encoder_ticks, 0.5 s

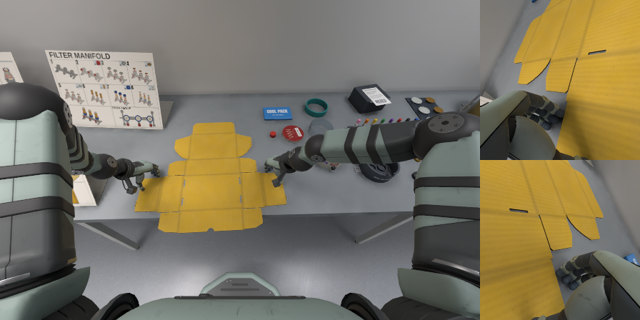R joints 103 29 44 101 26 14 -54, 506 -123 817, -12 -8 -99, 85 51 -14, 57, tips 13 5 105, 18 75 105, 3 74 105, -10 75 102. L joints 114 14 -25 98 -39 5 -45, 485 327 817, -12 7 -99, -87 48 14, 57, tips 13 -5 105, 17 -75 105, 3 -74 105, -10 -75 102. Torso joints 744. Base. Head 0 55. Camera 127 0 1466, 57 0 -82, 0 -100 0
3218,2374,2547,3194,2342,2202,1430,57,13,5,105,18,75,105,3,74,105,-10,75,102,3341,2211,1760,3159,1602,2108,1535,57,13,-5,105,17,-75,105,3,-74,105,-10,-75,102,744,0,0,2048,2048,2674

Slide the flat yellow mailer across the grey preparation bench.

3253,2507,2498,3362,2324,2288,1376,57,13,5,105,18,74,106,3,74,105,-10,75,102,3374,2165,1772,3334,1605,2222,1479,57,13,-5,105,18,-74,106,3,-74,105,-10,-74,102,744,0,0,2048,2048,2673
